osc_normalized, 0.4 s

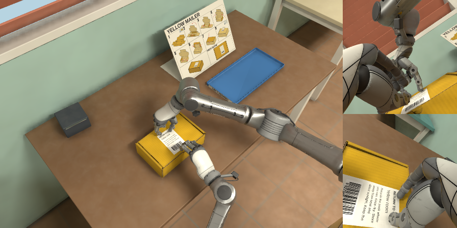R 792 5 876, 0 0 -100, 38 93 0, 16, tips 15 28 134, 17 73 135, 7 47 78, -11 44 70. L 652 6 904, 82 -11 -56, -56 7 -83, 11, tips 16 -37 134, 25 -64 135, 6 -64 135, -11 -65 131. Base. Camera 264 460 1901, 45 -42 -79, -68 -73 0

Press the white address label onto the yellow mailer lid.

[-0.114, 0.003, 0.029, 0.000, 0.000, 0.000, 0.60, 0.002, -0.015, 0.002, 0.004, 0.013, 0.001, 0.000, 0.000, 0.014, 0.000, 0.000, 0.012, -0.155, 0.361, 0.217, 0.007, -0.006, -0.003, 0.77, 0.000, 0.000, 0.000, 0.000, 0.000, 0.000, 0.000, 0.000, 0.000, 0.000, 0.000, 0.000, 0.000, 0.000, 0.000]
